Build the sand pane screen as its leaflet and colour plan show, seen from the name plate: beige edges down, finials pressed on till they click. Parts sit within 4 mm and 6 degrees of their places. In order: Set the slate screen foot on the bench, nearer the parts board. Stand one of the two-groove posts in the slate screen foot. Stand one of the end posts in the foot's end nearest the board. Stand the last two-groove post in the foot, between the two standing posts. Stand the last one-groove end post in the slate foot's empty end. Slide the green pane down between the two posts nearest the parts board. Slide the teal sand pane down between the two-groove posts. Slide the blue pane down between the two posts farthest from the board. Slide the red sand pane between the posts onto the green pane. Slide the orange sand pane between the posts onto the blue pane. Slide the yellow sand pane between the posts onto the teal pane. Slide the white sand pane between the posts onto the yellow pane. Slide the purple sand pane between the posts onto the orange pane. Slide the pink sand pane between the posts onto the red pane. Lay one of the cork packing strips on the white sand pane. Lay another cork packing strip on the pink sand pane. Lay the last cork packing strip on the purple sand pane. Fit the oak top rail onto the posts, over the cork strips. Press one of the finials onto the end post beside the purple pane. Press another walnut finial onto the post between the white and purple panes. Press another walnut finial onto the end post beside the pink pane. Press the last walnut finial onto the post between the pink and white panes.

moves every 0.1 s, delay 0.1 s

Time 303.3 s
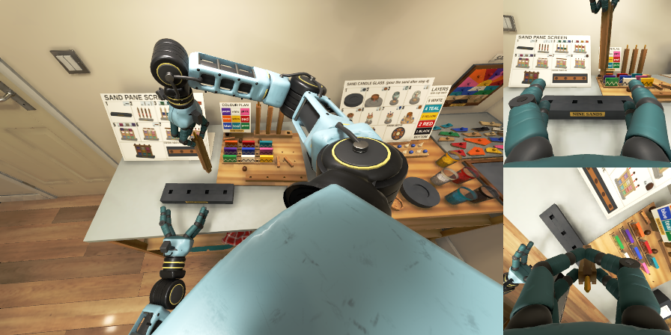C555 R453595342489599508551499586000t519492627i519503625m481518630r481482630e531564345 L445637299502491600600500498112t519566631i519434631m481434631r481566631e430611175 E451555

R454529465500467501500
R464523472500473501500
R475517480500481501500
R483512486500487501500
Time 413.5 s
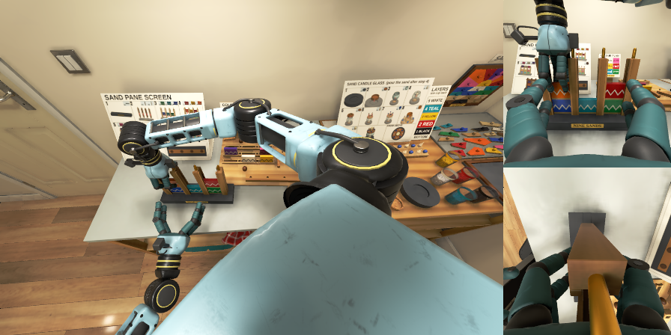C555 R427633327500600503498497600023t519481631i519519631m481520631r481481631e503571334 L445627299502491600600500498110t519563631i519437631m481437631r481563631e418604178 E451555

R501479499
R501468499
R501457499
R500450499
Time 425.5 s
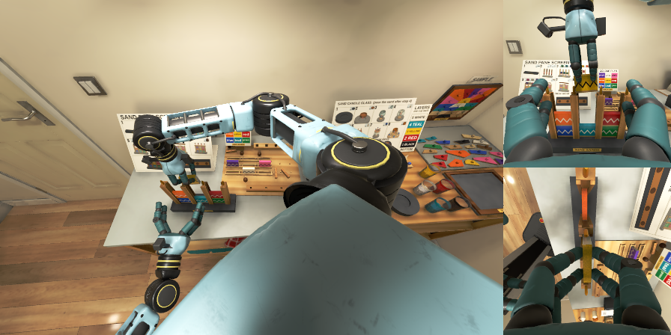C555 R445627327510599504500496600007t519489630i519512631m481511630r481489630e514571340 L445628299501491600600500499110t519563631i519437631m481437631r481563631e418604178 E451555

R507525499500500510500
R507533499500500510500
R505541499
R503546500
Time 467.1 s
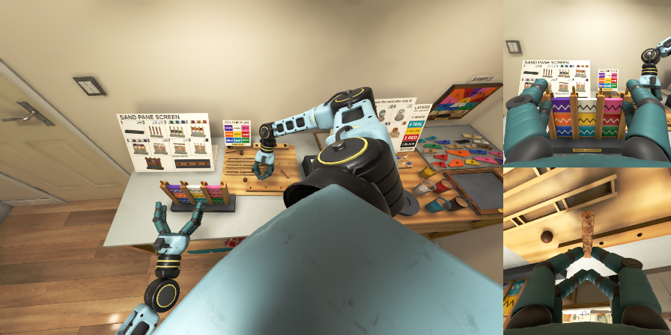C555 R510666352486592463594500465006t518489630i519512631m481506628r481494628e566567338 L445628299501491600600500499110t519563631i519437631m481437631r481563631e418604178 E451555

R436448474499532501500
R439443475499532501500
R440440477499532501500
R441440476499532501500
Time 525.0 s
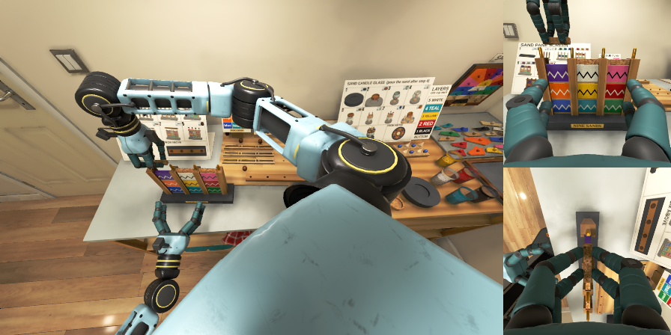C555 R427603327501600500501500600006t518490630i519512631m481512630r481489630e502561336 L445627299502491600600500498110t519563631i519437631m481437631r481563631e418604178 E451555

R502500500
hold
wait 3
R500503500499500503500
R499507500499499505500
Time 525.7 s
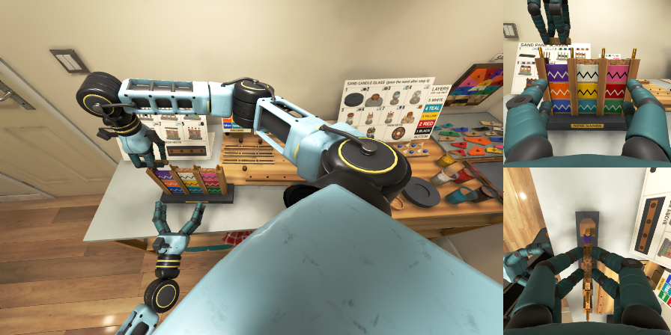C555 R427604327501600500501500600006t518490630i519512631m481512630r481489630e502561337 L445627299501491600600500498110t519563631i519437631m481437631r481563631e418604178 E451555

R500511500499499506500
R501512500499500507500
R502513500
R502513499500500503500
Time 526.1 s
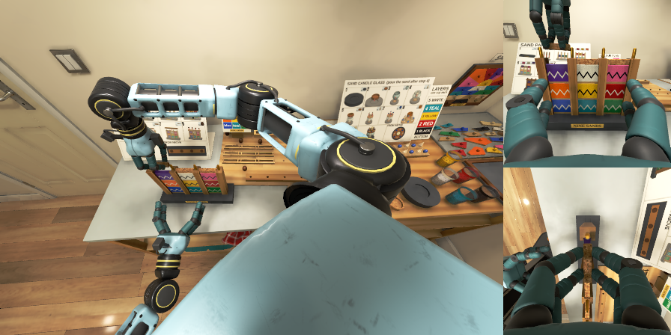C555 R427607327494600499500501600006t518490630i519512631m481512630r481489630e505563338 L445627299502491600600500498110t519563631i519437631m481437631r481563631e418604178 E451555

R501513499
R501513499
R499512499500500496500
R498512499500500492500
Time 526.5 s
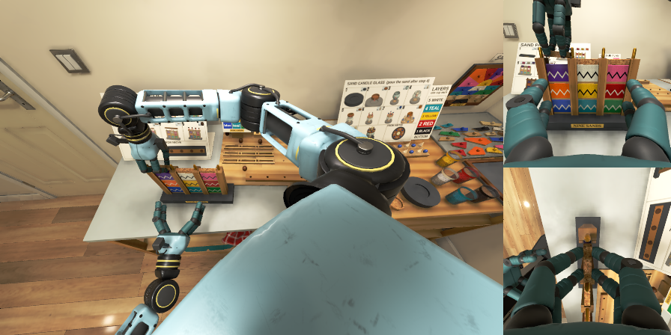C555 R427611327493600499500501600006t518490630i519512631m481512630r481489630e506565338 L445627299501491600600500498110t519563631i519437631m481437631r481563631e418604178 E451555

R498510499
R499508499500500495500
R500505499
hold
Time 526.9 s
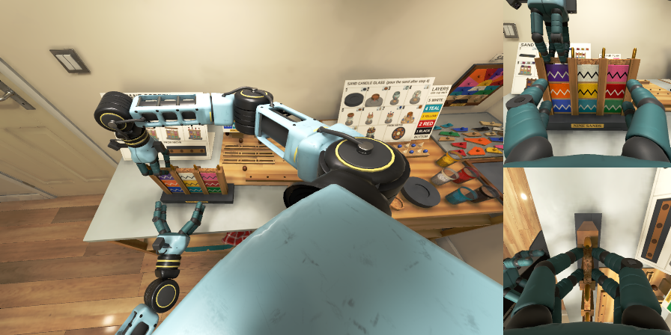C555 R426615327500600498500502600006t518490630i519512631m481512630r481489630e503565336 L445627299501491600600500499110t519563631i519437631m481437631r481563631e418604178 E451555

hold
R501500500
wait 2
Rt500505498i500491496m500492497r500507497
Rt500501500i500501500m500501500r500501500
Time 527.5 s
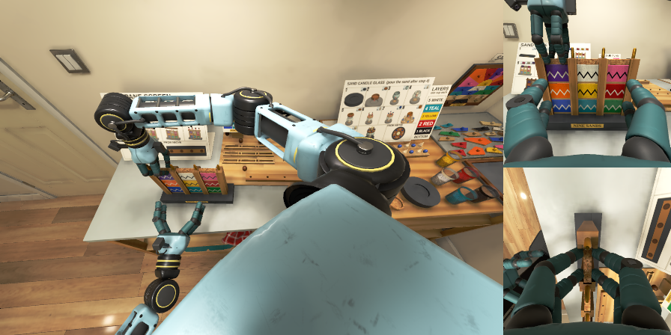C555 R426615327500600499501501600006t518490630i519512631m481512630r481489630e502565336 L445627299501491600600500498110t519563631i519437631m481437631r481563631e418604178 E451555

Rt500498500i500502500m500502500r500498500
Rt500496500i500504500m500504500r500496500
Rt500490500i500508500m500509500r500491500
Rt500490500i500509500m500509500r500490500
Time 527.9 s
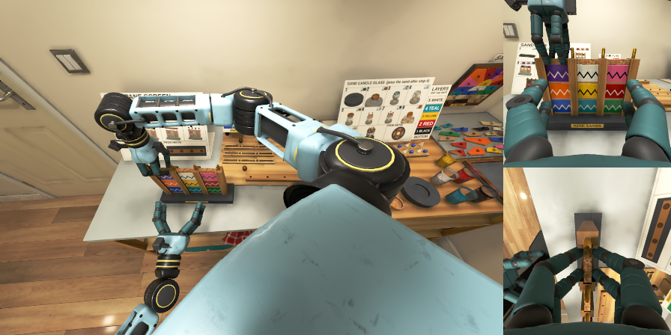C555 R426615327501600499501501600011t518487631i519515631m481515631r481487631e502565336 L445627299501491600600500498110t519563631i519437631m481437631r481563631e418604178 E451555

Rt500493500i500505500m500505500r500493500
hold
R501495499
R501488499
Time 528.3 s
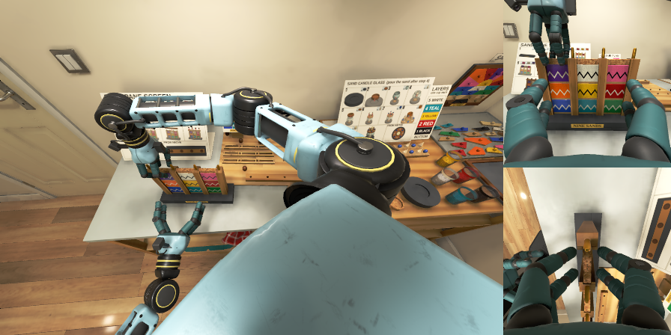C555 R426615327501600498501502600028t518478631i519522631m481522631r481478631e502565336 L445627299502491600600500498110t519563631i519437631m481437631r481563631e418604178 E451555

R504478500
R509467501
R522461504
R539461507
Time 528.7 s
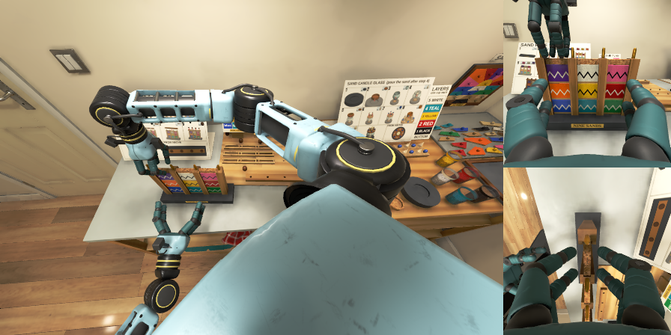C555 R427610328500600499501501600028t518478631i519522631m481522631r481478631e503563336 L445627299502491600600500498110t519563631i519437631m481437631r481563631e418604178 E451555

R557471512
R572485515
R580497517
R584506518500500499500
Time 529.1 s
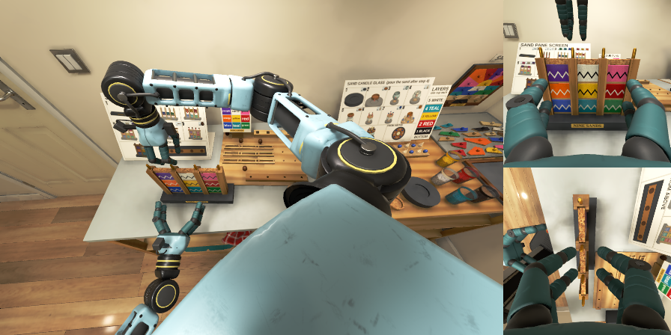C555 R441600331499600499501501600028t518478631i519522631m481522631r481478631e516560343 L445627299502491600600500498110t519563631i519437631m481437631r481563631e418604178 E451555

R584511518
R584514517
R581520516
R577531515
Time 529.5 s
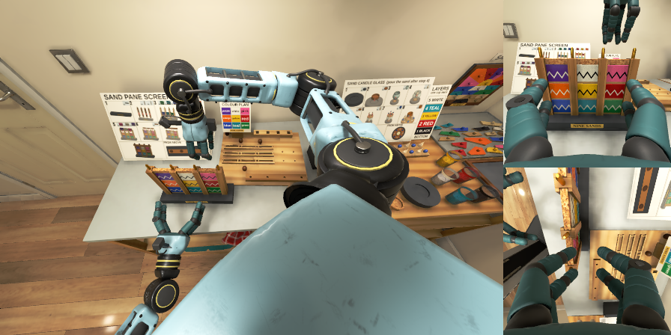C555 R467602336499600499501501600028t518478631i519522631m481522631r481478631e542560346 L445627299502491600600500498110t519563631i519437631m481437631r481563631e418604177 E451555

R571543513500501498500
R563554512
R556562510
R550567509
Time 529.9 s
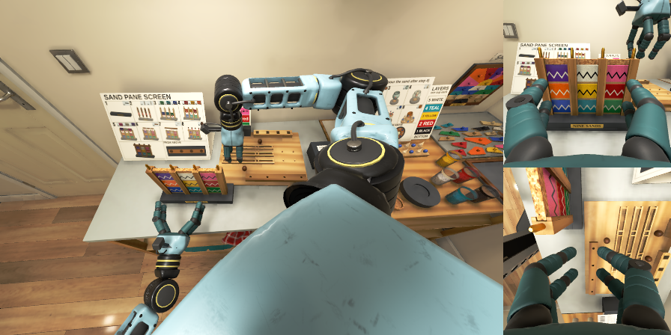C555 R489614341499600499501501600028t518478631i519522631m481522631r481478631e566557340 L445627299502491600600500498110t519563631i519437631m481437631r481563631e417604178 E451555

R545568508500500500500
R541566507
R535558506
R529547505
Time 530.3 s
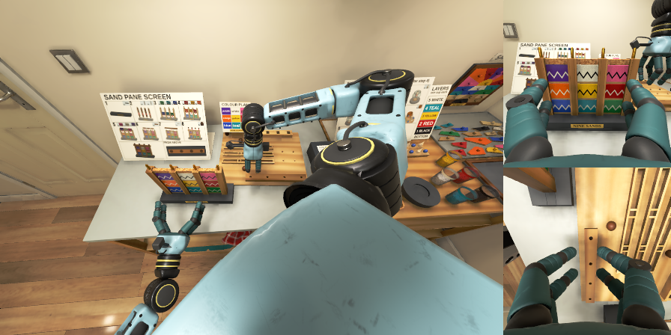C555 R504636344500600499502501600028t518478631i519522631m481522631r481478631e575554335 L445627299502491600600500498110t519563631i519437631m481437631r481563631e417604178 E451555

R522534503501500500500
R515523501
R510515500
R506509500
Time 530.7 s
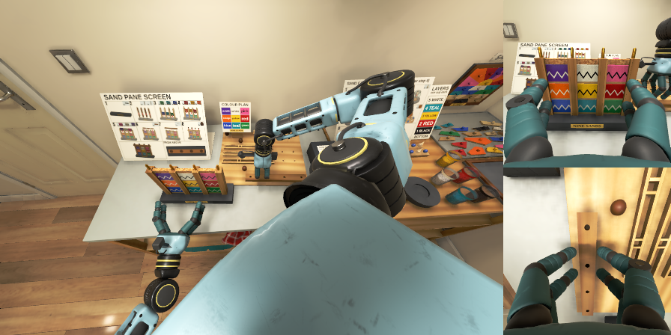C555 R512649346500600499501501600028t518478631i519522631m481522631r481478631e576555334 L445627299502492600600500498110t519563631i519437631m481437631r481563631e417604178 E451555

R503505500
hold
hold
hold
